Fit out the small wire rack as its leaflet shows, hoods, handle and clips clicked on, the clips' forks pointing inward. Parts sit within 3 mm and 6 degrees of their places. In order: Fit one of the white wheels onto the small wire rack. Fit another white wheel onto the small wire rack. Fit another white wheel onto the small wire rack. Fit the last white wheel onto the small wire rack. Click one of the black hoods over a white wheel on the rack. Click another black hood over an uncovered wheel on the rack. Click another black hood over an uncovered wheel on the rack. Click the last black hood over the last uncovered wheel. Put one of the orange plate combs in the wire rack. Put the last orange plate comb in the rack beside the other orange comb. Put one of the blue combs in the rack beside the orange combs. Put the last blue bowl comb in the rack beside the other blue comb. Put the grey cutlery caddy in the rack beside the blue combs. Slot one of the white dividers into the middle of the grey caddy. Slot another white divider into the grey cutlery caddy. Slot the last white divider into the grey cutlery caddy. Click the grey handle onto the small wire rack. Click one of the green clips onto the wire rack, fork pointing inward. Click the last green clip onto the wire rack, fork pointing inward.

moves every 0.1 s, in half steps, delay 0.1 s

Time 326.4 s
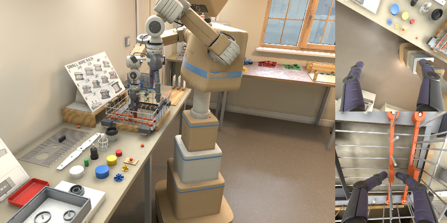C526 R456664585498600494471494405019t500483646i500518647e469570635 L492584465501600500478500598126t500575646i500426647e511511515

R500482503
R503464503
R503436503
R502414507
R501406520
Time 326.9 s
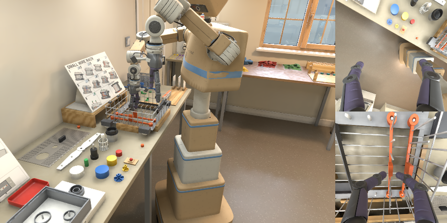C526 R456655584497600494471493405020t500481646i500518647e468566636 L492584465501600500478500598126t500575646i500426647e511511515

R501412538
R501434562501500499500
R499456582
R498478601
R499496609503500497500
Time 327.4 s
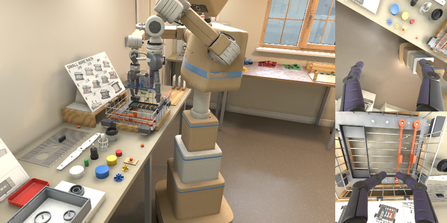C526 R455638598497600494471493405020t500481646i500518647e464555650 L492584465501600500478500598126t500575646i500426647e511511515

R498506613
R498510611
R498512613503500500500
R499512615
R499512612
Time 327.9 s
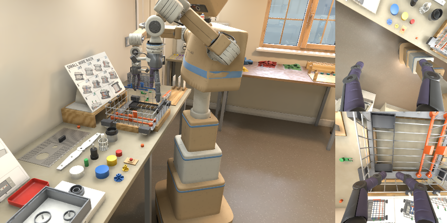C526 R454641627498600495471495405020t500481646i500518647e467556677 L492584465501600500478500598126t500575646i500426647e511511515

R499512612501500499500
R499510609
R499510612503500500500
R499510609503500500500
R498512611
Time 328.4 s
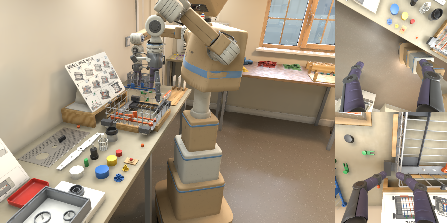C526 R453644657499600496471496404020t500481646i500518647e479558700 L492584465501600500478500598126t500575646i500426647e511511515

R498512611
R499510612503500500500
R499510609
R499510609
R499510609503500500500
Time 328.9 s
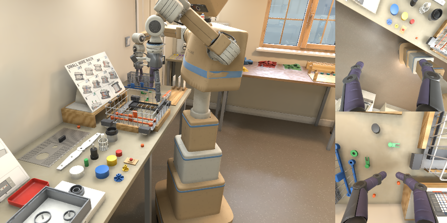C526 R452648686500600497471497404020t500481646i500518647e493559714 L492584466501600500478500598126t500575646i500426647e511511515

R497510608504500501500
R498510611
R497510608
R497512608503500500500
R499516606
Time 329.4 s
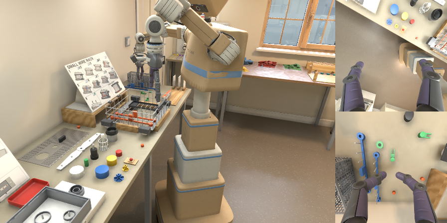C526 R451651715500600498471498404020t500481646i500518647e500559719 L492584466501600500478500598126t500575646i500426647e511511515

R499524603
R498532595504500501500
R498540568
R501544541
R501534517
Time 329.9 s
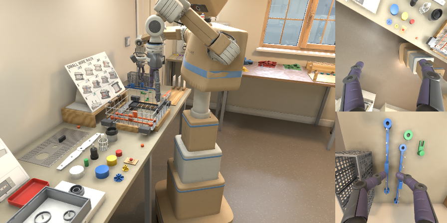C526 R451660738501600499470499404020t500481646i500518647e494565714 L492584466501600500478500598126t500575646i500426647e511511515

R502520504
R503508497
hold
hold
hold
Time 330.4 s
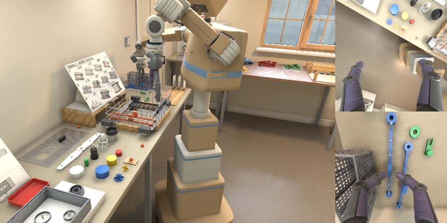C526 R451665739500600500471500404020t500481646i500518647e491569711 L492584466501600500478500598126t500575646i500426647e511511515

hold
R504498498
R507504501
R511512502
R508522500501500501500
R506526500
R504520498
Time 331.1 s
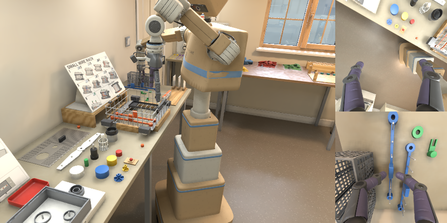C526 R451668740500600500470500404020t500481646i500518647e491572710 L492584466501600500478500598126t500575646i500426647e511511515

R503512497
R503506497
hold
hold
Rt500502500i500498500
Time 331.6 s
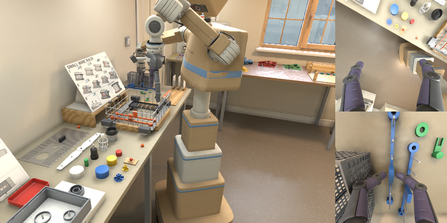C526 R451672740500600500470500404020t500481646i500518647e489575707 L492584466501600500478500598126t500575646i500426647e511511515

Rt500505500i500495500
Rt500505500i500495500
Rt500505500i500495500
Rt500505500i500494500
Rt500505500i500494500
Rt500506497i500491496
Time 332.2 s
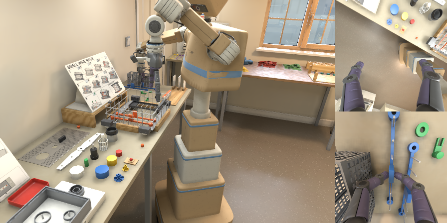C526 R451672740500600500470500404010t500487646i500513647e489575708 L492584466501600500478500598126t500575646i500426647e511511515

Rt500515492i500477488
Rt500524486i500465478
Rt500525485i500464476
Rt500525485i500463476
R504486496t500525486
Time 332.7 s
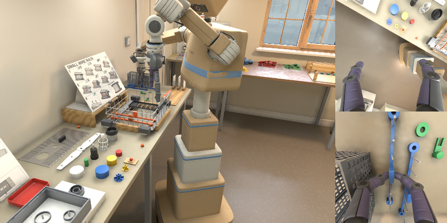C526 R451672740500600500470500404005t500489645i500511646e489575707 L492584466501600500478500598126t500575646i500426647e511511515

R504472496
R504446496
R504420496
R510412480
R519422455
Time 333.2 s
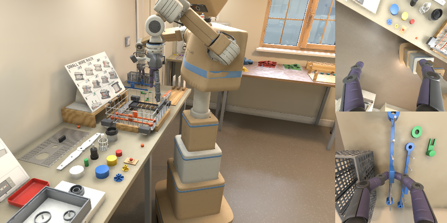C526 R451663740500600501470500404005t500490645i500511646e493567713 L492584466501600500478500598126t500575646i500426647e511511515

R527442428499500499500
R533460406
R534472393
R532476389
R529476389
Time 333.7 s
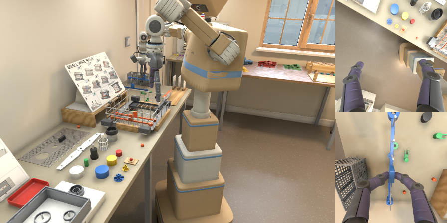C526 R457649722499600501471501404005t500490645i500511646e507559722 L492584466501600500478500598126t500575646i500426647e511511515

R528476388
R525476385
R524478387
R521478384
R519478383
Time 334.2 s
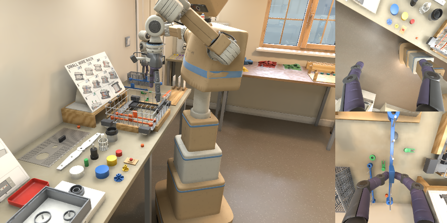C526 R463644694499600501471501404005t500490645i500511646e505559721 L492584466501600500478500598126t500575646i500426647e511511515

R516476383
R515476384
R512476387
R509476388
R505476386
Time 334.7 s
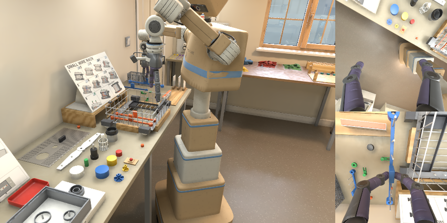C526 R466638664499600501470500404005t500490645i500511646e488557709 L492584465501600500478500598126t500575646i500426647e511511515

R504476388
R501476388
R498474388
R495476388
R492476389
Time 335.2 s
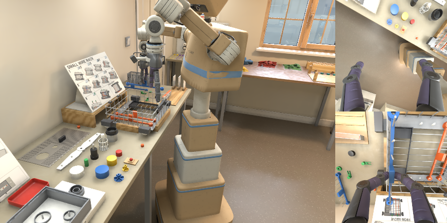C526 R465633635500600501470500405005t500490645i500511646e470552685 L492584465501600500478500598126t500575646i500426647e511511515

R490476391
R488476390
R486484396
R487496410
R491524435
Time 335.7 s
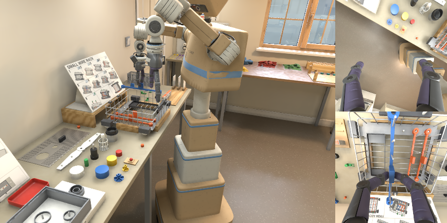C526 R462628607500600501470501405005t500490645i500511646e465547657 L492584465501600500478500598126t500575646i500426647e511511515

R495560469
R500588492
R503606503
R503600505
R503582505
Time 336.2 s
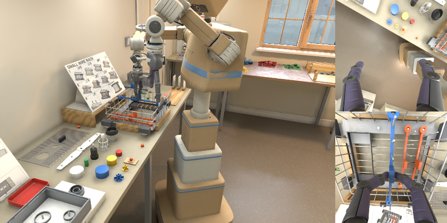C526 R460644597500600501470501404005t500490645i500511646e465558646 L492584465501600500478500598126t500575646i500426647e511511515

R502556504
R502534504
R503516503
R503506503
hold
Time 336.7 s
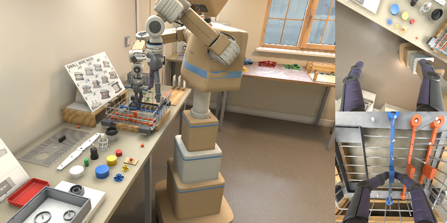C526 R461659597500600500470500404005t500490645i500511646e466567645 L492584465501600500478500598126t500575646i500426647e511511515

hold
hold
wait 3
R502498504497500500500
R500498506493500502500
R499498504493500502500
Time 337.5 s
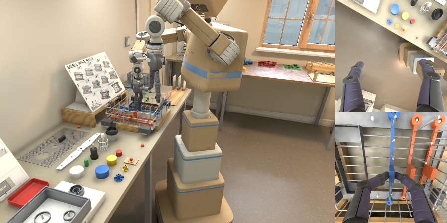C526 R460659598499600499470499404005t500490645i500511646e466567646 L492584465501600500478500598126t500575646i500426647e511511515

R500498503493500502500
R500500503
R503502503
R501504501
R501506501
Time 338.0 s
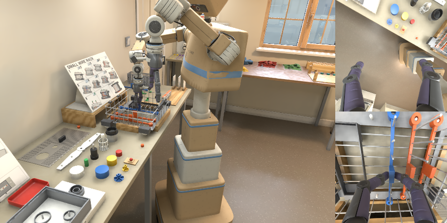C526 R460660598498600495471495405005t500490645i500511646e466568650 L492584465501600500478500598126t500575646i500426647e511511515

R503508503
R504508501
R504508501
R501508501
R501508501
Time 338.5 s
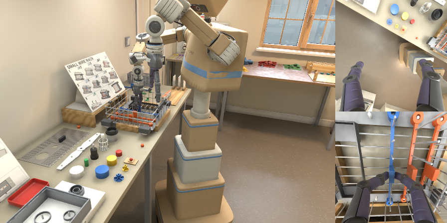C526 R460663598498600495471495405005t500490645i500511646e466570649 L492584465501600500478500598126t500575646i500426647e511511515

R501506501
R503506503
R503506503
R503504503
hold
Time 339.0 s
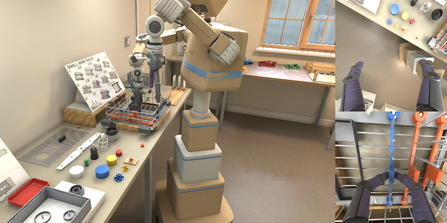C526 R460665598498600495470495405005t500490645i500511646e466572649 L492584465501600500478500598126t500575646i500426647e511511515

hold
R501498501t500518491i500473485
Rt500505498i500491497
Rt500499500i500501500
Rt500497500i500503500
Rt500495500i500505500
Rt500493500i500506500
hold
Ri500502500
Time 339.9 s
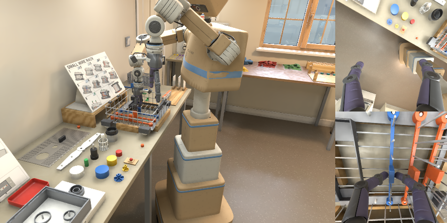C526 R460665598498600495471495405016t500484645i500516647e466572649 L492584465501600500478500598126t500575646i500426647e511511515

R503496503
R503488503
R501476501
R501460501
R503452503
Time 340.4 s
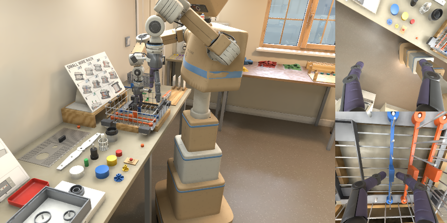C526 R460663598498600495471495405022t500481646i500519647e466571649 L492584465501600500478500598126t500575646i500426647e511511515

R501456501
R503470503
R502484504
hold
R501498501
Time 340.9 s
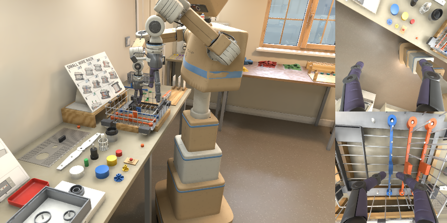C526 R460655598498600495471495405022t500481646i500519647e465566650 L492584465501600500478500598126t500575646i500426647e511511515

hold
B499499501
B496493505
B489483512
B482472519
